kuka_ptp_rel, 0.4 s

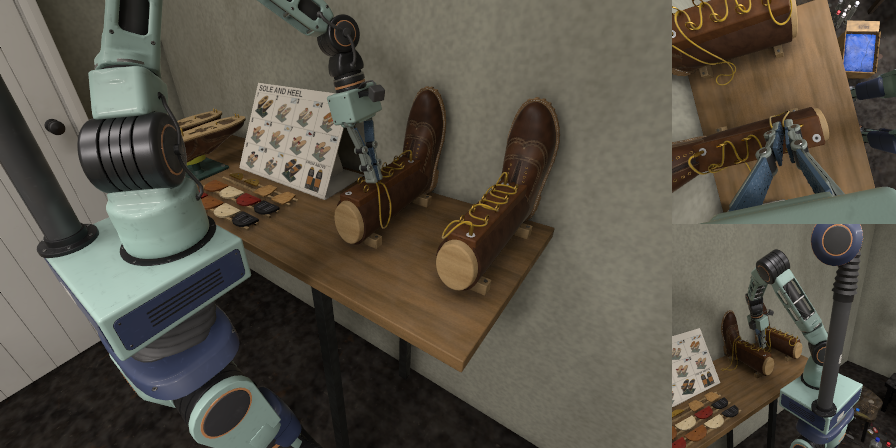R joints -44 33 -59 117 19 43 67, 451 -95 175, 1 -25 -97, -100 0 -1, 5. Torso joints 438. Base. Camera -147 -558 534, 60 59 -54, 66 -75 -8

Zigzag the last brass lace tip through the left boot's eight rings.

PTP_REL {A1 -0.22, A2 -0.34, A3 1.54, A4 0.40, A5 1.72, A6 0.05, A7 0.24}
GRIP(0.0)
